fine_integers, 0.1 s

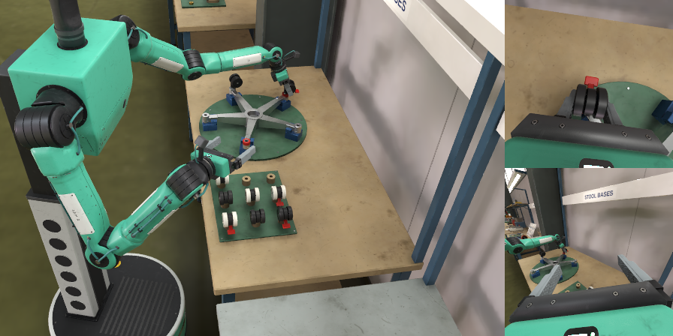R 519 -85 434, 44 90 -7, 89 -42 19, 110. L 615 776 89, 42 11 -90, 25 -97 0, 45. Base. Camera 714 -1177 1329, -10 75 -66, 99 16 3
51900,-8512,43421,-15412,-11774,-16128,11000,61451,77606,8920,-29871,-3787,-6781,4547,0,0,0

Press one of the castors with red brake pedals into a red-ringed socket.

51891,-8527,43381,-15398,-11767,-16139,11000,61416,77584,8982,-29888,-3794,-6763,3003,-1,-18,0
